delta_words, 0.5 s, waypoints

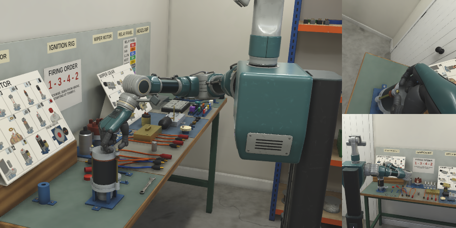R -156 478 1184, 0 100 0, -66 0 -75, 11, tips 17 28 106, 18 65 108, 7 43 70, -10 42 61, -21 40 55. Base. Camera 656, 1 28 96, 100 -4 0

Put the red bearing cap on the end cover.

R up 30 near 1 cw 1t500500500i500501500m500500504r500499503l501500503 B500500500
